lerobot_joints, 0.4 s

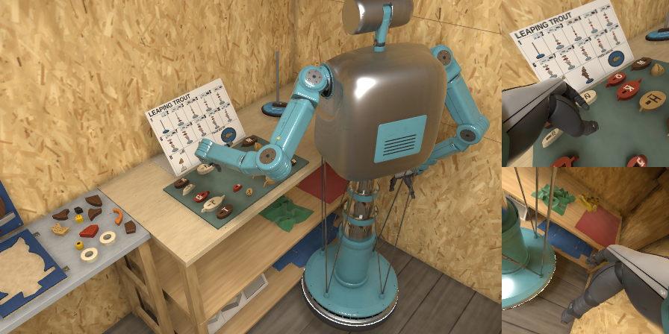R joints -31 28 -18 79 43 -19 -23, 100 -281 638, -28 3 -96, 91 34 -25, 96, tips 15 -12 123, 21 106 124, 4 106 125. L joints -51 35 53 99 92 -53 -19, 204 564 945, 13 -36 -92, -93 -36 0, 16, tips 15 -25 125, 16 -68 125, 6 -44 75. Torso joints 422. Base. Camera -1123 771 1950, 77 -20 -61, -29 -96 -5
{"right_j1.pos": -30.7, "right_j2.pos": 27.6, "right_j3.pos": -17.5, "right_j4.pos": 79.3, "right_j5.pos": 42.9, "right_j6.pos": -19.0, "right_j7.pos": -23.3, "right_grip.pos": 100, "right_thumb_x.pos": 15.1, "right_thumb_y.pos": -12.0, "right_thumb_z.pos": 123.1, "right_index_x.pos": 21.2, "right_index_y.pos": 105.6, "right_index_z.pos": 124.2, "right_middle_x.pos": 4.1, "right_middle_y.pos": 106.2, "right_middle_z.pos": 125.3, "left_j1.pos": -50.6, "left_j2.pos": 35.5, "left_j3.pos": 53.4, "left_j4.pos": 98.8, "left_j5.pos": 92.1, "left_j6.pos": -52.8, "left_j7.pos": -18.8, "left_grip.pos": 17, "left_thumb_x.pos": 14.8, "left_thumb_y.pos": -25.1, "left_thumb_z.pos": 124.7, "left_index_x.pos": 15.7, "left_index_y.pos": -68.0, "left_index_z.pos": 124.9, "left_middle_x.pos": 5.9, "left_middle_y.pos": -43.9, "left_middle_z.pos": 74.5, "t1.pos": 421.6, "forward.pos": 0.0, "left.pos": 0.0, "turn_left.pos": 0.0}

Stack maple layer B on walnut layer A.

{"right_j1.pos": -30.5, "right_j2.pos": 27.7, "right_j3.pos": -17.7, "right_j4.pos": 79.2, "right_j5.pos": 43.2, "right_j6.pos": -18.9, "right_j7.pos": -23.4, "right_grip.pos": 100, "right_thumb_x.pos": 15.0, "right_thumb_y.pos": -11.9, "right_thumb_z.pos": 123.1, "right_index_x.pos": 21.2, "right_index_y.pos": 105.6, "right_index_z.pos": 124.3, "right_middle_x.pos": 4.0, "right_middle_y.pos": 106.2, "right_middle_z.pos": 125.3, "left_j1.pos": -50.7, "left_j2.pos": 35.7, "left_j3.pos": 53.3, "left_j4.pos": 98.9, "left_j5.pos": 91.8, "left_j6.pos": -52.7, "left_j7.pos": -18.4, "left_grip.pos": 16, "left_thumb_x.pos": 14.6, "left_thumb_y.pos": -25.3, "left_thumb_z.pos": 124.7, "left_index_x.pos": 15.6, "left_index_y.pos": -67.9, "left_index_z.pos": 124.9, "left_middle_x.pos": 5.9, "left_middle_y.pos": -44.0, "left_middle_z.pos": 74.6, "t1.pos": 421.6, "forward.pos": -16.7, "left.pos": 15.7, "turn_left.pos": 7.1}
